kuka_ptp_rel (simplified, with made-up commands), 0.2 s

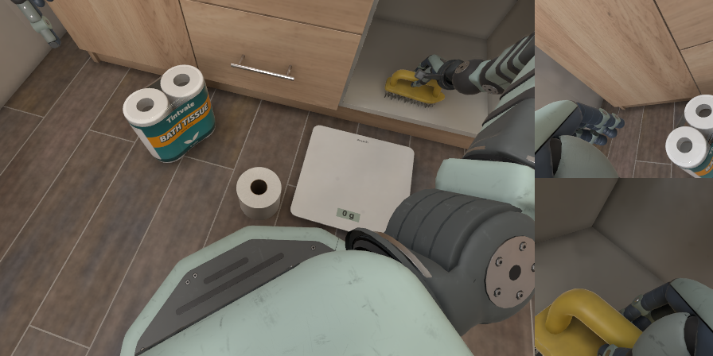R joints 126 64 -26 76 -23 9 -15, 428 -657 151, 30 9 -95, 69 -70 15, 7, tips 12 28 104, 17 50 105, 3 44 105, -11 43 102. L joints 155 11 46 91 43 -33 -3, 524 52 523, -8 -16 -98, -100 3 7, 81, tips 13 10 103, 18 -89 104, 3 -89 105, -11 -90 102. Torso joints 53. Camera 106 -30 764, 37 -20 -91, -47 -88 0

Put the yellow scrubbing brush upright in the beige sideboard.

R: PTP_REL {A1 -0.20, A2 0.01, A3 0.21, A4 0.12, A5 0.03, A6 0.19, A7 -0.05}
R: GRIP(0.0)
R: SET_thumb({thumb_x -0.2, thumb_y -1.9, thumb_z 0.2})
R: SET_index({index_x 0.2, index_y 1.3, index_z 0.2})
R: SET_ring({ring_x 0.8, ring_y -1.0, ring_z -0.6})
